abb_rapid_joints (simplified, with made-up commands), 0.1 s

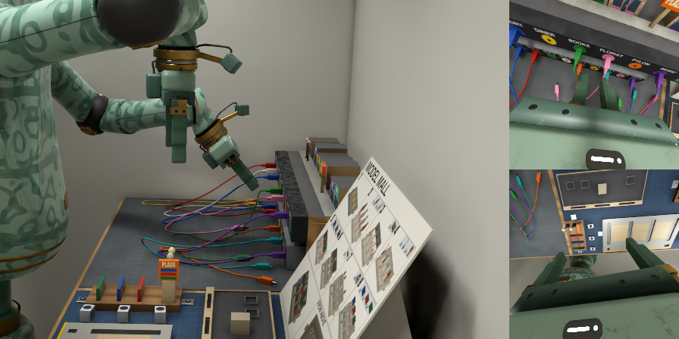R joints 114 49 -98 133 -108 104 -131, 324 -178 299, 0 0 -100, 0 -100 0, 110. L joints 36 43 -46 115 51 -89 72, 523 220 139, 65 -5 -76, -9 -100 -1, 22. Torso joints 414. Base. Camera 222 -1349 539, 19 96 -23, 98 -18 3
T_ROB_R: MoveAbsJ [114.3,49.1,-98.3,132.7,-108.0,104.5,-130.7], v10, fine, tool0;
T_ROB_R: g_MoveTo 110.0;
T_ROB_L: MoveAbsJ [36.4,42.8,-45.6,114.6,50.7,-89.1,72.4], v10, fine, tool0;
T_ROB_L: g_MoveTo 21.8;
Set_torso [414.4];
Set_base [0.0,0.0,0.0];

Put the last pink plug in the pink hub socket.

T_ROB_R: MoveAbsJ [114.3,49.2,-98.3,132.8,-108.1,104.5,-130.7], v10, fine, tool0;
T_ROB_L: MoveAbsJ [31.5,49.3,-42.4,117.8,49.7,-87.5,76.2], v300, fine, tool0;
Set_base [0.2,-0.1,0.0];
